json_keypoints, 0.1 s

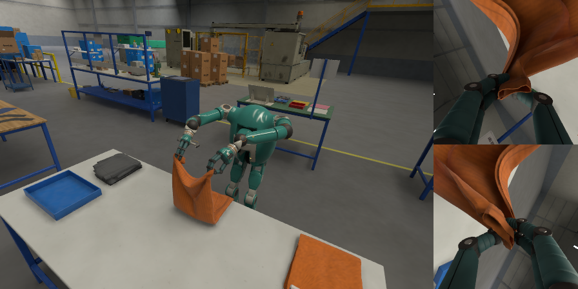R 790 -108 340, 85 23 -47, 32 48 82, 0, tips 0 -3 141, 12 6 145, -12 5 145. L 795 103 338, 86 -23 -46, -31 47 -83, 0, tips 0 8 145, 12 -2 145, -12 -3 148. Base. Camera 1513 538 909, -78 -44 -45, -52 86 5
{"right": {"points": [687.9, -136.0, 395.6, 787.1, -112.7, 331.4, 793.5, -103.1, 347.8], "thumb": [0.0, -3.5, 141.3], "index": [11.5, 6.3, 144.7], "middle": [-11.5, 5.2, 144.5]}, "left": {"points": [691.8, 130.6, 393.2, 791.7, 107.3, 330.1, 797.9, 98.0, 346.7], "thumb": [0.0, 7.6, 145.0], "index": [11.5, -1.5, 145.1], "middle": [-11.5, -3.4, 147.6]}, "base": [0.0, 0.0, 0.000]}

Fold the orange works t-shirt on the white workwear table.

{"right": {"points": [688.3, -135.9, 394.7, 787.5, -112.7, 330.5, 793.9, -103.1, 346.9], "thumb": [0.0, 16.3, 129.1], "index": [11.5, -12.9, 134.5], "middle": [-11.5, -12.4, 134.5]}, "left": {"points": [692.3, 130.8, 392.3, 792.1, 107.4, 329.0, 798.4, 98.1, 345.6], "thumb": [0.0, -22.4, 125.7], "index": [11.5, 19.2, 132.8], "middle": [-11.5, 22.8, 132.1]}, "base": [-0.3, 0.0, 0.000]}
